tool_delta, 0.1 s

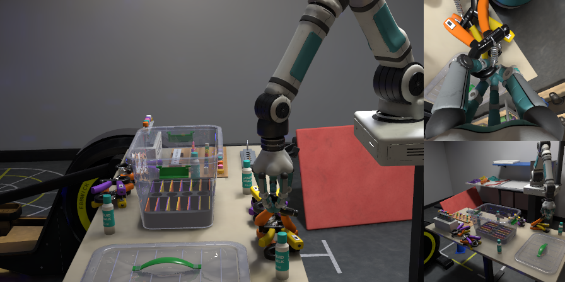R 138 572 1485, 0 100 -1, -9 -1 -100, 16, tips 0 -27 147, 8 -3 148, 6 9 148, -6 8 148, -4 -4 150. Base. Camera 718, -1 26 97, 100 3 0

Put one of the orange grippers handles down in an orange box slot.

R498470467501500500485t500503499i493504496m495494496r505494496l507504496 B500500500
